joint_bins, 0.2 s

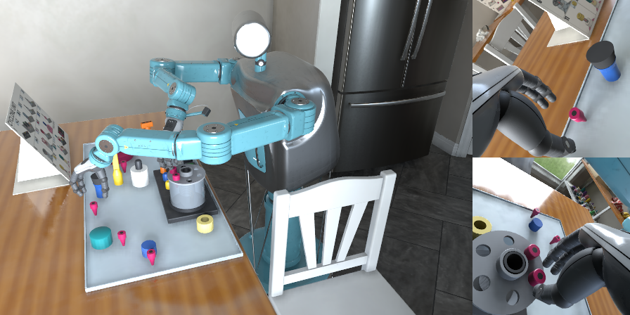R joints 112 6 -87 101 65 -68 55, 487 123 162, 4 2 -100, 69 72 4, 27, tips 15 25 124, 21 67 125, 3 67 125. L joints 105 18 -90 51 94 -54 -6, 732 108 106, -1 0 -100, -80 60 1, 61, tips 15 -9 125, 22 -84 125, 4 -84 126. Torso joints 168. Base. Camera 728 1234 804, -33 -81 -49, -92 38 0

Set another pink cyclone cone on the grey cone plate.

131 148 129 135 138 132 115 146 128 120 128 128 136 128 128 136 128 127 121 116 125 126 140 142 162 128 128 128 128 128 128 128 128 128 128 128 128 128
